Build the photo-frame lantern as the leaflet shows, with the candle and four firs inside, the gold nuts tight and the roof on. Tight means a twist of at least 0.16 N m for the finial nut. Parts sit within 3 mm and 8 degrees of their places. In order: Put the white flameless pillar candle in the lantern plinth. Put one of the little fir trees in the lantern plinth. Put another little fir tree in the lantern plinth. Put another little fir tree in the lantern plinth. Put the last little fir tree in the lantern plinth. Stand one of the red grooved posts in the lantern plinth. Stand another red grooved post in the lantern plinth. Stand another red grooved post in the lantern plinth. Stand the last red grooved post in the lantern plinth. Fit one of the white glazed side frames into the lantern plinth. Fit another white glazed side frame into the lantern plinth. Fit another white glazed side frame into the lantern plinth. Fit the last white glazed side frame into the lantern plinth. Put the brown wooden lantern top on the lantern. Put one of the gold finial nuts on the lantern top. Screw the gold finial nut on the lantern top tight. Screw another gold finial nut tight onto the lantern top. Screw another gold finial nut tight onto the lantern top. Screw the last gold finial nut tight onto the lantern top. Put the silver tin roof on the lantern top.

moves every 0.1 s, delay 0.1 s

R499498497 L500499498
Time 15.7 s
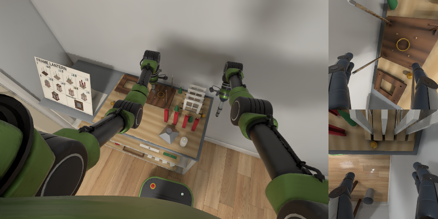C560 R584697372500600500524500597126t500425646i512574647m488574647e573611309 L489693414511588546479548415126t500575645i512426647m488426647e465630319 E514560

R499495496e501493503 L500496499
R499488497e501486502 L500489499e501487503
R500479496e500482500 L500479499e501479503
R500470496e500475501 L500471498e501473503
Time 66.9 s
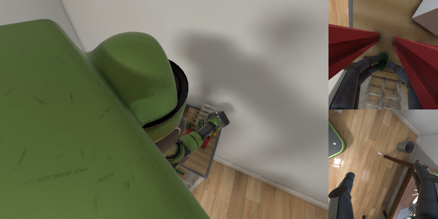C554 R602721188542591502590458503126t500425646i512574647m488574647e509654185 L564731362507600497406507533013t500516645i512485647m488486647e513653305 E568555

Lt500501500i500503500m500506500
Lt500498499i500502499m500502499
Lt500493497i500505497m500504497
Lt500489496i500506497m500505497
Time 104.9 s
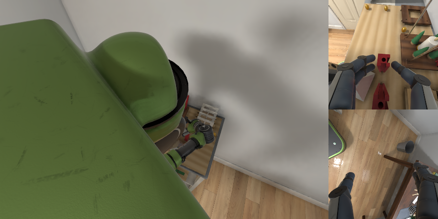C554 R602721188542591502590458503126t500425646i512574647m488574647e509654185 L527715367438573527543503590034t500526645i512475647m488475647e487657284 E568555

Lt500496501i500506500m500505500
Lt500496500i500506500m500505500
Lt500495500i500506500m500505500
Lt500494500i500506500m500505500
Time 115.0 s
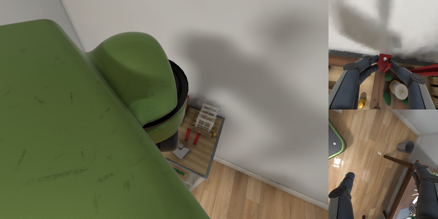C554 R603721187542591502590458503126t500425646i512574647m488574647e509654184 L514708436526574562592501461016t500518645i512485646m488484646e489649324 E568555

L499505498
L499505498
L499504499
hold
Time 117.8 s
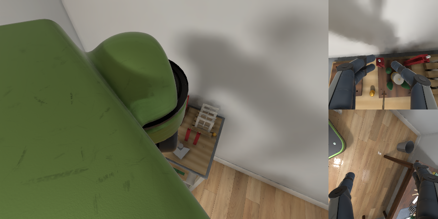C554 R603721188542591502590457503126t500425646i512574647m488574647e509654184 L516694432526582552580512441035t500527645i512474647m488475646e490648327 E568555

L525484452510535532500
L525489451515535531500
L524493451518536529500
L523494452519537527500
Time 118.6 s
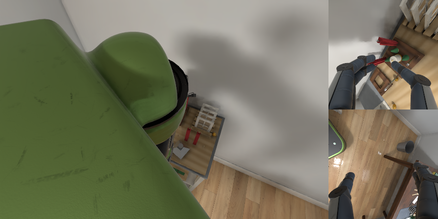C554 R602721188542591502590458503126t500425646i512574647m488574647e509654185 L530686404516578560495562422035t500527645i512474647m488475646e497655305 E568555

L518504453508539528500
L519506452507538530500
L519508451506536532500
L521509450506536533500
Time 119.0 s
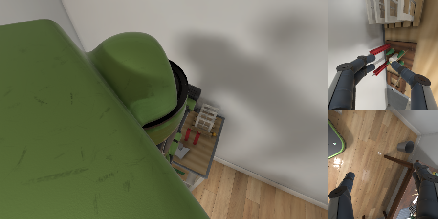C554 R602721188542591502590458503126t500425646i512574647m488574647e509654185 L536687390519577561446560441035t500527645i512474647m488475646e495657293 E568555

L522510448507535533500
L524512446509535532500
L525514444512536530500
L524517446515537526500
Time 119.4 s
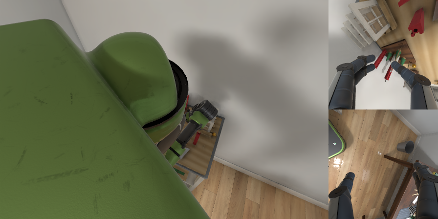C554 R602721188542591502590458503126t500425646i512574647m488574647e509654185 L543691374514579560411537473035t500527645i512474647m488475646e490657286 E568555

L522519449517537520500
L518522457517537515500
L513524466518537510500
L508522477515532507500
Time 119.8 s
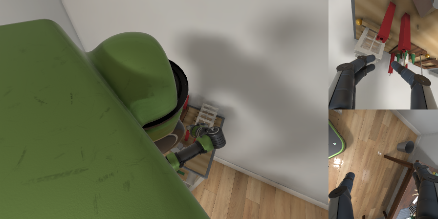C554 R602721188542591502590458503126t500425646i512574647m488574647e509654185 L551696358520572567402513515035t500527645i512474647m488475646e479656282 E568555

hold
L501507494505511501500
hold
hold
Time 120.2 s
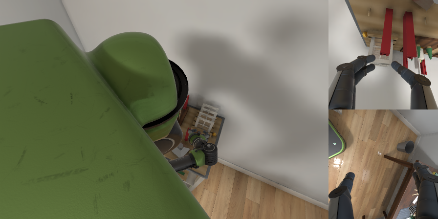C554 R603721188542591502590457503126t500425646i512574647m488574647e509654185 L554702352534565568409503542035t500527645i512474647m488475646e470654281 E568555

hold
L499503501
L499508503
L499516503
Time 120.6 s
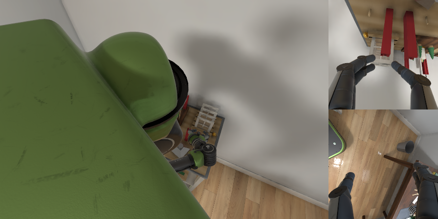C554 R602721188542591502590458503126t500425646i512574647m488574647e509654185 L553702352535564568410503543035t500527645i512474647m488475646e468654280 E568555

L499522502
L499526501
L500526500
L499523500
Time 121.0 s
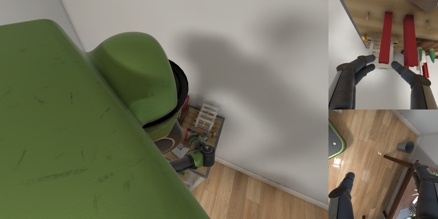C554 R603721188542591502590458503126t500425646i512574647m488574647e509654185 L553708353535564568410503543035t500527645i512474647m488475646e470654280 E568555

L499518499
L499511499
hold
hold
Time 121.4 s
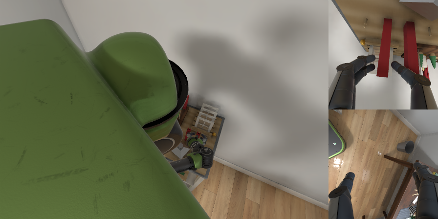C554 R603721188542591502590458503126t500425646i512574647m488574647e509654185 L553714353535564568410503543035t500527645i512474647m488475646e471654281 E568555

Lt500497500i500504500m500504500
Lt500496500i500505500
Li500505500m500505500
Lt500496500i500505500m500505500
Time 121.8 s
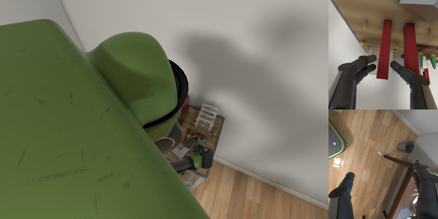C554 R603721188542591502590458503126t500425646i512574647m488574647e509654185 L553715353535564568410503543029t500524645i512478647m488478646e471654281 E568555

Lt500496500i500505500m500505500
Lt500496500i500505500m500505500
Lt500496500i500505500m500505500
Lt500501500i500505500m500505500
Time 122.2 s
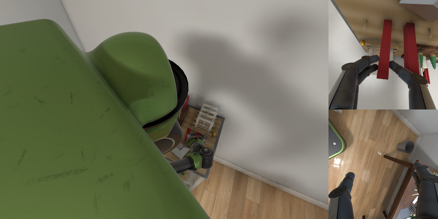C554 R603721188542591502590458503126t500425646i512574647m488574647e509654185 L553715353535564568410503543020t500520645i512483647m488483647e471654281 E568555

Lt500498499i500502499m500502499
Lt500492497i500505498m500505498
Lt500486495i500508497m500507497
Lt500485495i500509497m500509497
Li500510496m500510496
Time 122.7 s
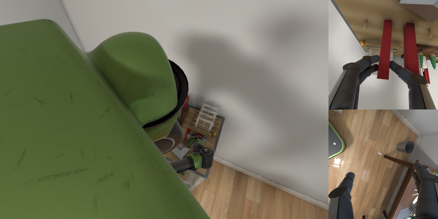C554 R603721188542591502590458503126t500425646i512574647m488574647e509654185 L553715353535564568410503543017t500519645i512484647m488484646e471654281 E568555

Li500511496
Lt500488496
hold
hold
L499500501
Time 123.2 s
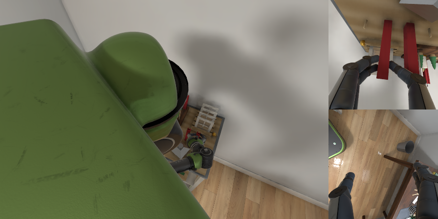C554 R603721188542591502590458503126t500425646i512574647m488574647e509654185 L553715353535564568410503543017t500518645i512484647m488484646e471654281 E568555

hold
hold
L500500500
L500500500
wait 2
L499491500
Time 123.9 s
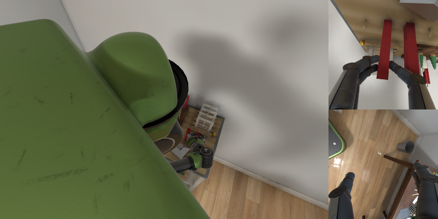C554 R603721188542591502590458503126t500425646i512574647m488574647e509654185 L553715354535564568410504543017t500518645i512484647m488484646e471654281 E568555

L499480500t500489496i500510496m500509497
L499465500t500490496i500509496m500508497
L499454500
L498442502500501500500t500490497i500509497
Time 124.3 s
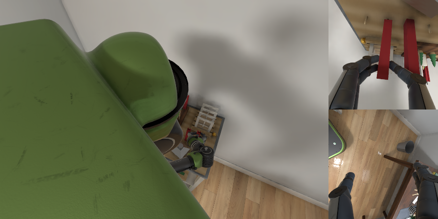C554 R602721188542591502590458503126t500425646i512574647m488574647e509654185 L553710354535564568410504543017t500518645i512484646m488484646e470654280 E568555

L497434504499501499500
L494429508i500508497
L491428512
L484431519500500499500
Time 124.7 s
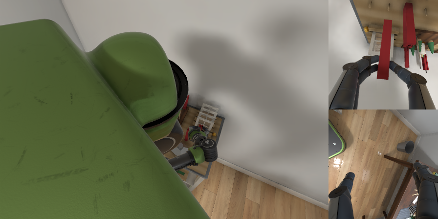C554 R603721188542591502590458503126t500425646i512574647m488574647e509654185 L553691355536565567410505544017t500518645i512484646m488484646e468653279 E568555

L477436527
L468447535
L460458542
L454469547501499501500
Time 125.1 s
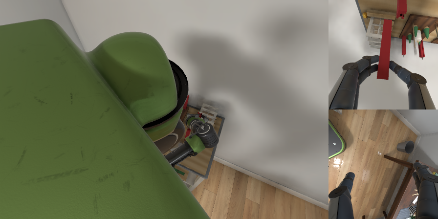C554 R603721188542591502590458503126t500425646i512574647m488574647e509654185 L547671362537565566411506545017t500518645i512484646m488484646e470653275 E568555

L450478551
L448485552502499501500
L447490553
L446495554502500501500
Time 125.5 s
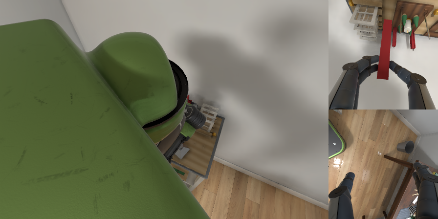C554 R603721188542591502590457503126t500425646i512574647m488574647e509654185 L533663377537565566411505544017t500518645i512484646m488484646e477654269 E568555

L446500554
L448503552
L451506548
L457507542
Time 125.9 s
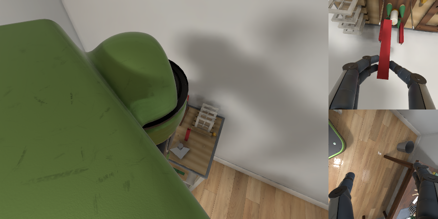C554 R603721188542591502590458503126t500425646i512574647m488574647e509654185 L516662394537565567411504545017t500518645i512484646m488484646e487655272 E568555

L463509537
L470510529501500500500
L477510522
L486507513
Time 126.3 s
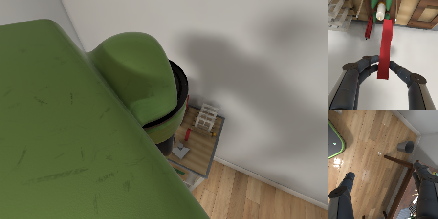C554 R603721188542591502590458503126t500425646i512574647m488574647e509654185 L504664406537565567411504545017t500518645i512484646m488484646e491657280 E568555

L493504506
L497501501
hold
hold
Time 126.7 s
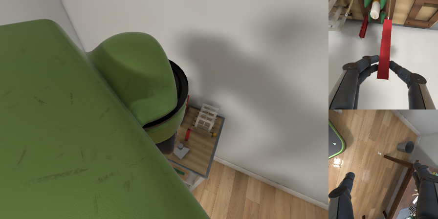C554 R603721188542591502590458503126t500425646i512574647m488574647e509654185 L501666410537564567411504545017t500518645i512484646m488484646e492657282 E568555

hold
L500502498
L500504496501500500500
L500505496
L499505497
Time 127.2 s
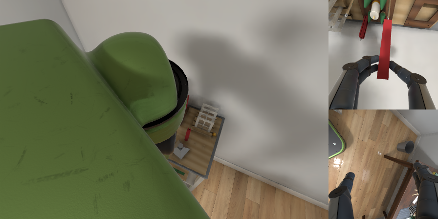C554 R603721188542591502590458503126t500425646i512574647m488574647e509654185 L501667409536564568411503545017t500518645i512484646m488484646e491657282 E568555

L499504498
L499505499
L499506499
L500508499
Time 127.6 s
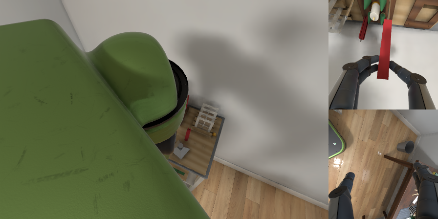C554 R603721188542591502590458503126t500425646i512574647m488574647e509654185 L501669409537564568411503545017t500518645i512484646m488484646e491657281 E568555

L500508499
L500507499
hold
L499504499
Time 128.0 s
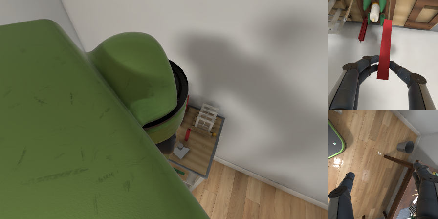C554 R603721188542591502590458503126t500425646i512574647m488574647e509654185 L501671409537563568411503545017t500518645i512484646m488484646e491657280 E568555

hold
hold
L499501500
L499499500
L499498500
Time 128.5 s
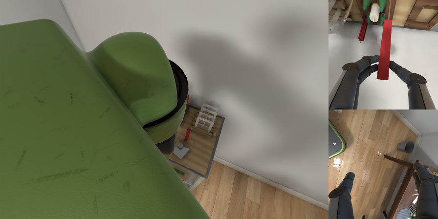C554 R603721188542591502590458503126t500425646i512574647m488574647e509654185 L501671409537563568411503545017t500518645i512484646m488484646e491656280 E568555

hold
L499500500
L499502500
L499503499
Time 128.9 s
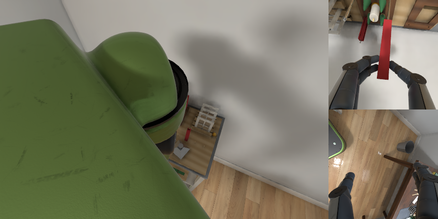C554 R603721188542591502590458503126t500425646i512574647m488574647e509654185 L501671409537564568411503545017t500519645i512484646m488484646e491657280 E568555

L500504499
L500504499
hold
L499504500
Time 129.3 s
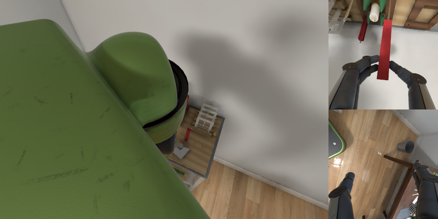C554 R603721188542591502590458503126t500425646i512574647m488574647e509654185 L501671410537563568411503545017t500518645i512484646m488484646e491657280 E568555

hold
hold
L500501500499500501500
L500498499
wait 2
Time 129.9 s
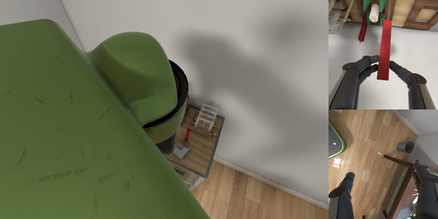C554 R603721188542591502590458503126t500425646i512574647m488574647e509654185 L501671409536564568411502545017t500519645i512484646m488484646e491656280 E568555

L499500500
L499502500
L499503499
L499504499
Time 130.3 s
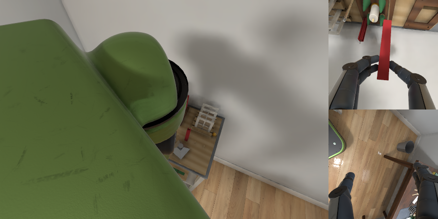C554 R603721188542591502590458503126t500425646i512574647m488574647e509654185 L501671409536564568411502545017t500519645i512484646m488484646e491657280 E568555

hold
hold
hold
L500500499
hold
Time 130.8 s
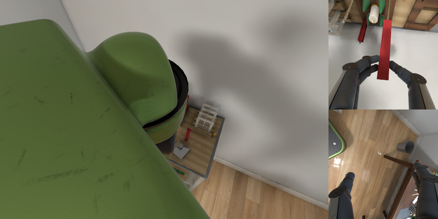C554 R603721188542591502590458503126t500425646i512574647m488574647e509654185 L501672409536564568411502545017t500519645i512484646m488484646e491656280 E568555

hold
L500510499
L500522499
L500538499
L499547499501499500500
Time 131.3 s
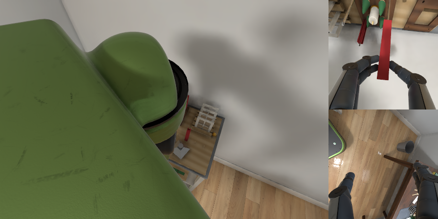C554 R603721188542591502590458503126t500425646i512574647m488574647e509654185 L501676409536564568411502545017t500519645i512484646m488484646e491656279 E568555

L499553498
L500553498i500507498
L501550499
L502546499
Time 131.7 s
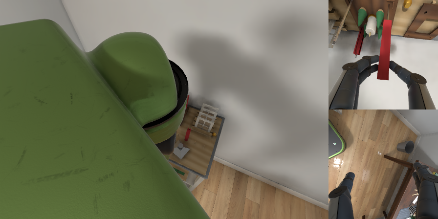C554 R603721188542591502590458503126t500425646i512574647m488574647e509654185 L501692409535564569410502544017t500519645i512484646m488484646e491656277 E568555

L501539500
L501534499
L501527499
L501521499
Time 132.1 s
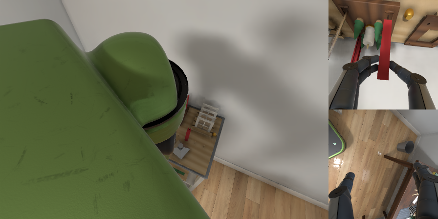C554 R603721188542591502590457503126t500425646i512574647m488574647e509654185 L501705409535564569410502544017t500519645i512484646m488484646e491656278 E568555

L501514499
L500510499
L500507499
L499505499
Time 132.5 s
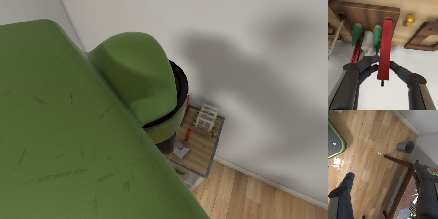C554 R603721188542591502590457503126t500425646i512574647m488574647e509654185 L501710409535564569410502544017t500519645i512485646m488484646e491656279 E568555

L499504499
L498503498
L498503498
hold
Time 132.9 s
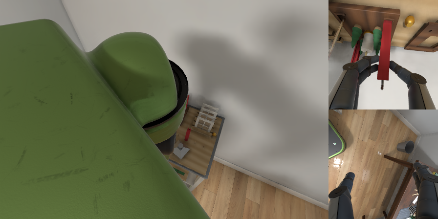C554 R603721188542591502590458503126t500425646i512574647m488574647e509654185 L501711409535563569410502544017t500519645i512484646m488484646e491656279 E568555

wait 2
Lt500495498i500504499m500504499
Lt500501500i500501500m500501500
L499502499t500502500i500499500m500499500
Lt500503500i500497500m500497500
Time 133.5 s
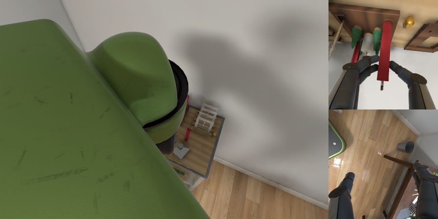C554 R603721188542591502590458503126t500425646i512574647m488574647e509654185 L501711409535563569410502544019t500520645i512484647m488484646e491656279 E568555

Lt500503500i500496500m500496500
Lt500506500i500492500m500492500
Lt500504500
Lt500503500
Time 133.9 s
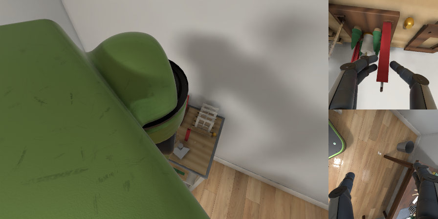C554 R603721188542591502590458503126t500425646i512574647m488574647e509654185 L501712409535564569410502544029t500525645i512479647m488479646e491656279 E568555

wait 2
Li500499500
hold
L500494500
L500483499
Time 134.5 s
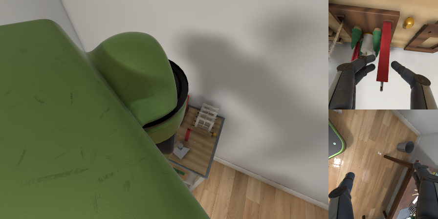C554 R603721188542591502590458503126t500425646i512574647m488574647e509654185 L501711409535564569410502544034t500526645i512475647m488475646e491656279 E568555

L500470499
L500457499
L502446498500499500500
L505438495
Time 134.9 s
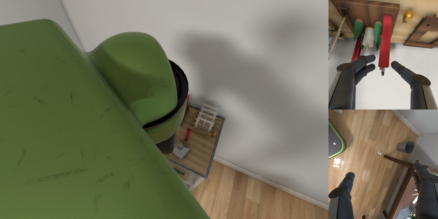C554 R603721188542591502590458503126t500425646i512574647m488574647e509654185 L501702409535564569410502544034t500526645i512475647m488475646e491656278 E568555

L511434490
L518434485
L526437479499500500500
L534443473
